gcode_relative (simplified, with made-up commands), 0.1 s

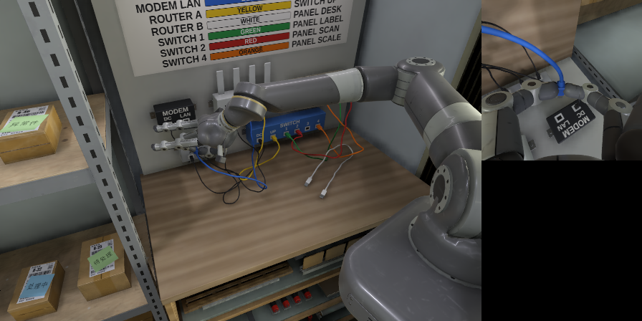R 707 149 207, 62 31 -72, 21 82 54, 5, tips 0 -16 157, 30 126 156, 0 12 159, -30 126 156. Base. Camera 2 438 711, 68 -44 -59, -56 -82 -4

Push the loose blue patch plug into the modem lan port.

G91 G1 X7.6 Y-1.2 Z3.9 A7.0 B-1.8 C-0.3 S0.0
